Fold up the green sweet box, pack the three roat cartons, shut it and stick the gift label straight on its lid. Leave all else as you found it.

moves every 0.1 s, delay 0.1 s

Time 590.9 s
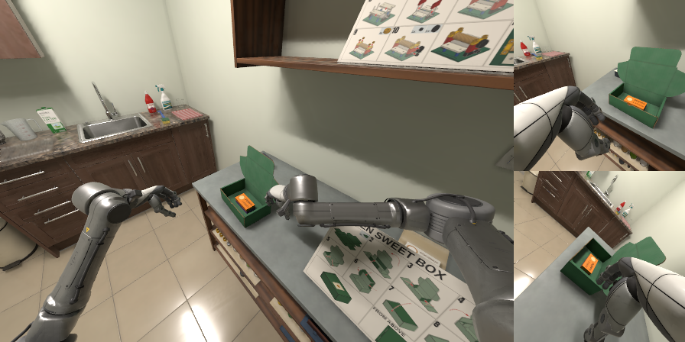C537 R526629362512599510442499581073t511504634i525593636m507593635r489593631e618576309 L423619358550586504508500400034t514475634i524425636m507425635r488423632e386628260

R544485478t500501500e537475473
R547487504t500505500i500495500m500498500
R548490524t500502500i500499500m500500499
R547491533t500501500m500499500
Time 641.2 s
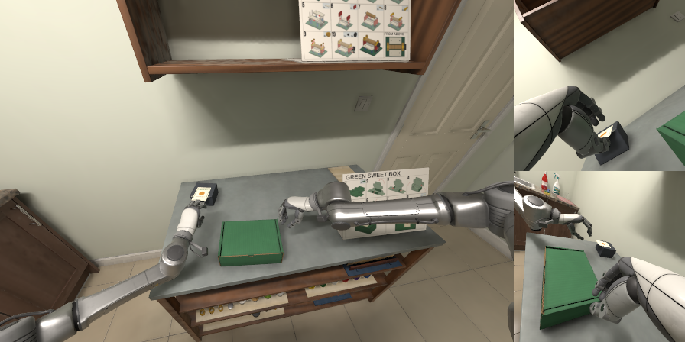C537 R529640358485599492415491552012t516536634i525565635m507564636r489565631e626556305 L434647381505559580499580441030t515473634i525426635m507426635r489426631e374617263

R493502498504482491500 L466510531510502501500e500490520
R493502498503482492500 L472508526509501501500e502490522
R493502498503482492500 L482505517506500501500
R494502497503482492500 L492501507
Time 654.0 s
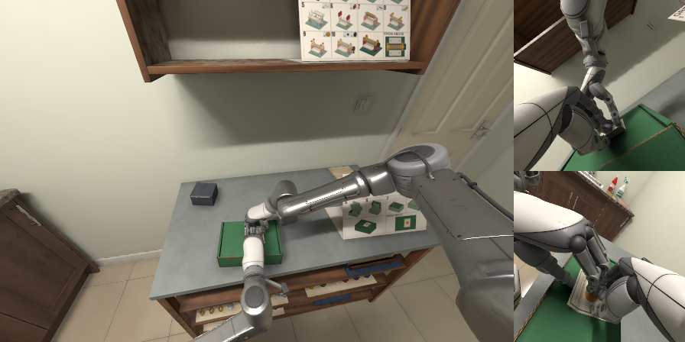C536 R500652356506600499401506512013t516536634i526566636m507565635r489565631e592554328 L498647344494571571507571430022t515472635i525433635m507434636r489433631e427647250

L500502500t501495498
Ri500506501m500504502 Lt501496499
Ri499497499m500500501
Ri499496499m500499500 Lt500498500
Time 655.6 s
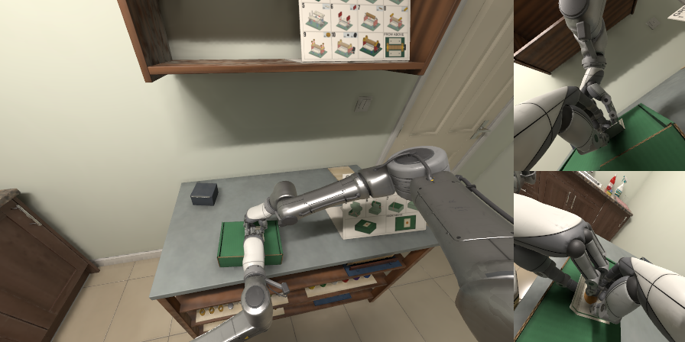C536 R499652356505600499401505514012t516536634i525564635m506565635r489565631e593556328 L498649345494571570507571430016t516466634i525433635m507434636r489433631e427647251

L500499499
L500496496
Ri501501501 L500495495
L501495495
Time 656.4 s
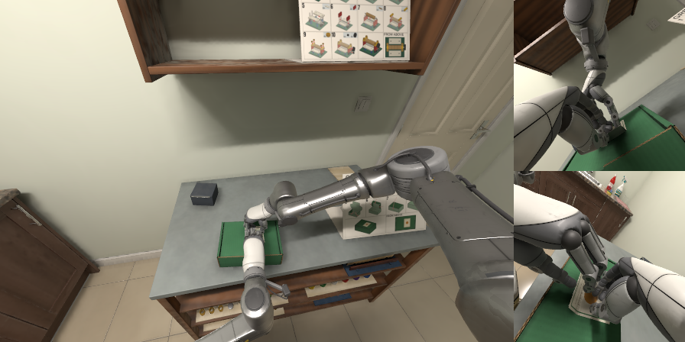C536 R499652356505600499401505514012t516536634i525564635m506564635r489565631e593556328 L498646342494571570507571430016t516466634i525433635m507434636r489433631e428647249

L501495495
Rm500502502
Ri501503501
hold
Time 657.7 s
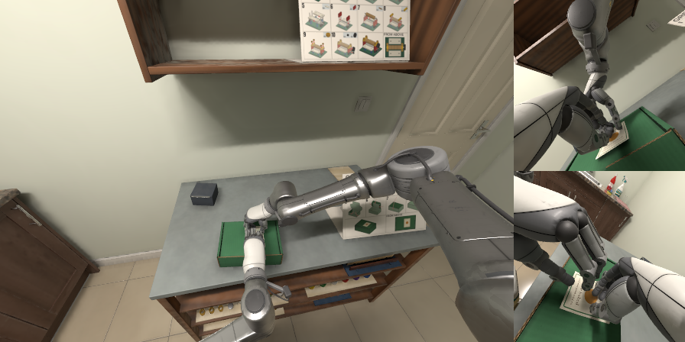C536 R499652356505600499401505514012t516536634i525564635m506565635r489565631e593556328 L499645341494571570507571430016t516466634i525433635m507434636r489433631e428647249

R504493496i500504501 L480494482499503500500t499506500i500493500m500493500r500493500e475498488
R503491487i500502501 L469492473499504500500t498509500i500491500m500490500r500490500e462496481
R501492478i499498500 L461490471499504500500t498510500i500489500m500489500r500489500e455492477
R500499473i500497499m500499499 L453491480499502500500t498511500i500490500m500490500r500490500e452488480
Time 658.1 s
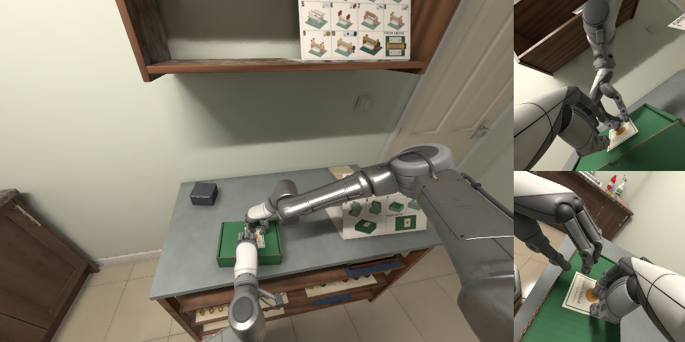C537 R500650352507600498401507514015t516536634i525568637m506567637r489565631e595555326 L490643333497572570504570428032t515473634i525425635m507425635r489424631e414646240

R500504477m500498498 L449491493499501500500i500493500m500493500e451483487
R501509485 L447493502499500501500e451480491
R501509494 L447493505499500501500e452477492
R500508498 L447493505499499500500e453474491
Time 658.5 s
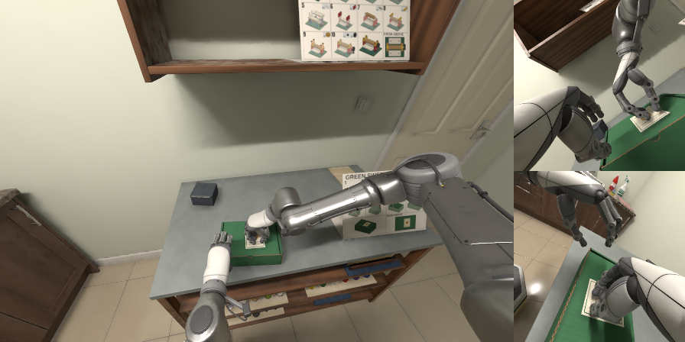C536 R501652345507600498401507514012t516536634i525565635m506564635r489565631e598560325 L466639331498573568502568427050t513482634i525417635m507416635r489416631e393638236

R500505498 L448493504499499500500e455472491
R501505498i500501501 L455494503e462474491
R501503499i500502501m500502501 L466495503e472478493
R502495499 L482496502500500500500e485487497
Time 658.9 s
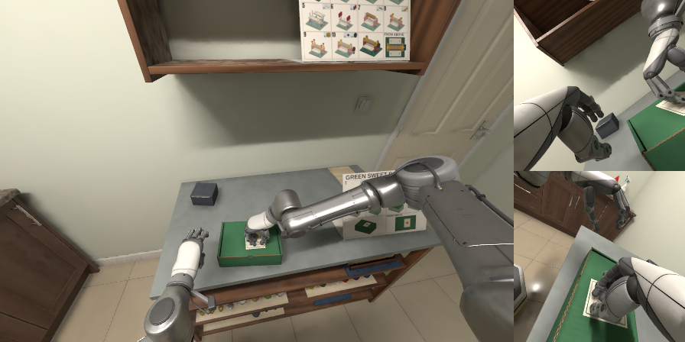C536 R501653345507600498401507514011t516536634i525562635m506563634r489565631e598560325 L450637333498574567502567426050t513482634i525417635m507416635r489416631e377627232

R505485500t500498500i500505501m500505502r500502500
R518474506501503500500t499495500i500507501m500507501r500506500
R534468512501506501500t499492500i500508500m500508500r500509500 L501499498
R546469512501507502500t498490500i500509500m500509500r500510500
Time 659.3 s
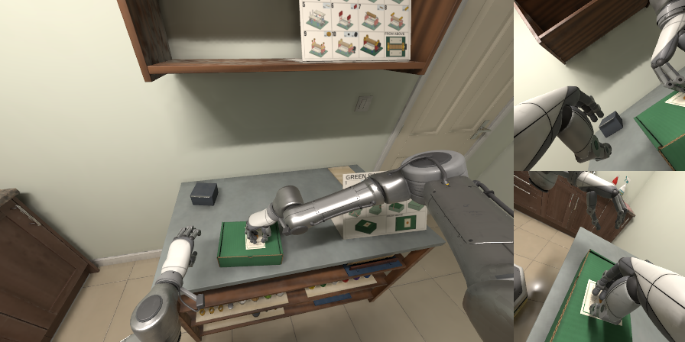C537 R506646346507600499402507517020t516533634i525569636m506570636r489569631e605553322 L446637333498574567502567426050t513482634i525417635m507416635r489416631e376625231

R550471510501508502500t498489500i500510500m500510500r500511500e535467477
R552476506501508502500t498490500i500510500m500510500r500510500e537474472
R552480502501508503500r500507500e539478467
R546485498500507503500
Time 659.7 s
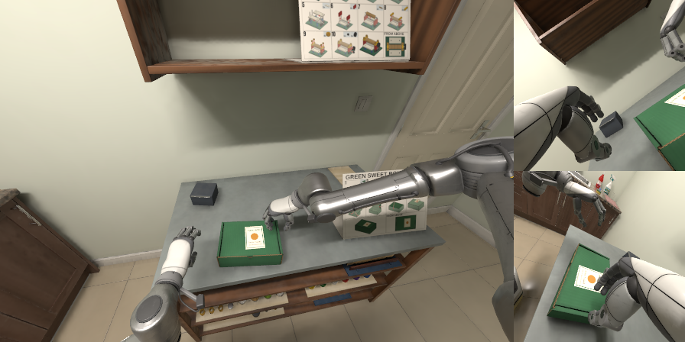C536 R526634351503600500404503528045t514520634i525581636m506582636r489582631e621541310 L446636333498574567502567426050t513482634i525417635m507416635r489416631e376625231

R536488497500506502500
R519493498
R506497499
hold
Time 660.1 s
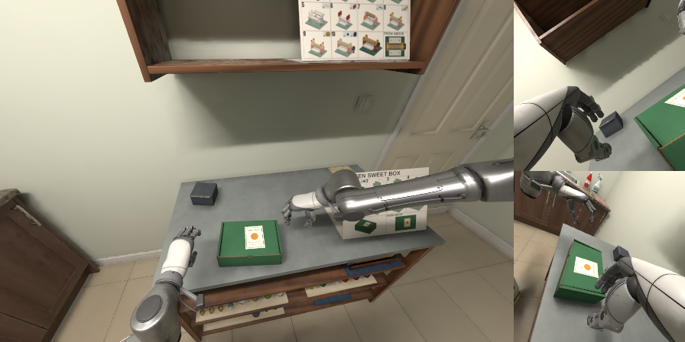C536 R538630350500600500406500534049t513518634i525583636m506584636r489584631e628538303 L446636333498574567502567426050t513482634i525417635m507416635r489416631e375625232

hold
hold
hold
hold
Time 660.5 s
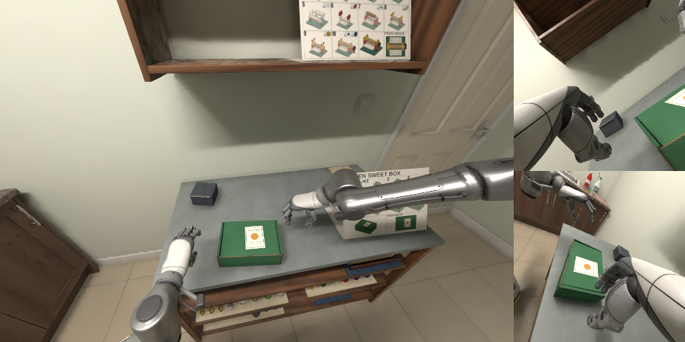C536 R538630350500600500406500534049t513518634i525583636m506584636r489584631e628537303 L446636333498574567502567426050t513482634i525417635m507416635r489416631e376625231

L500500498
hold
hold
hold
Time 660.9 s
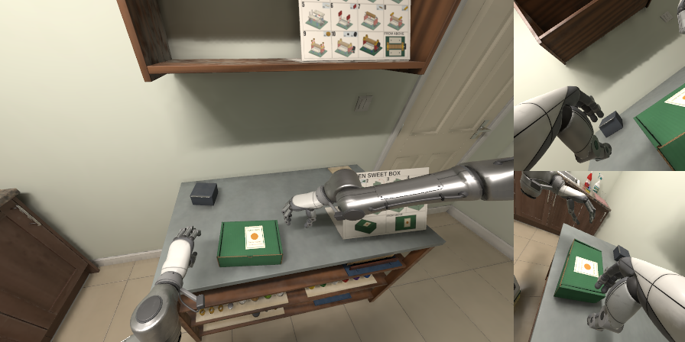C536 R538630350500600500406500534049t513518634i525583636m506584636r489584631e628537303 L446636333498574567502567426050t513482634i525417635m507416635r489416631e376625231

hold
hold
hold
hold
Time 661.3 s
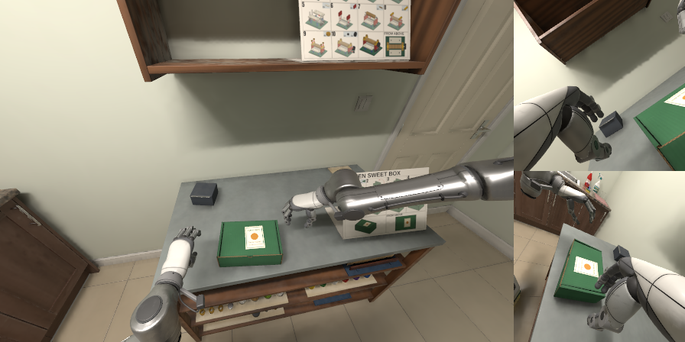C536 R538630350500600500406500534049t513518634i525583636m506584636r489584631e628537303 L446636333498574567502567426050t513482634i525417635m507416635r489416631e376625231

hold
hold
hold
hold
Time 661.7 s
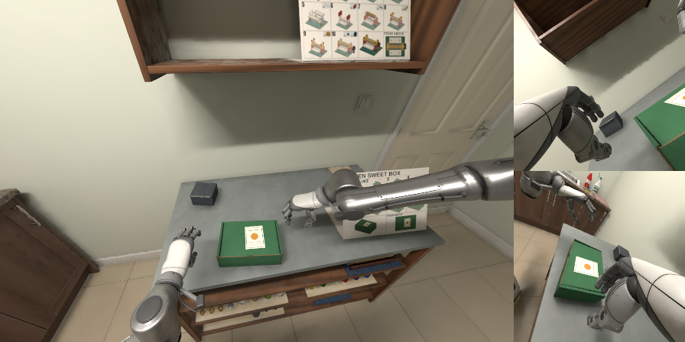C536 R538630350500600500406500534049t513518634i525583636m506584636r489584631e628537303 L446636333498574567502567426050t513482634i525417635m507416635r489416631e376625231

done
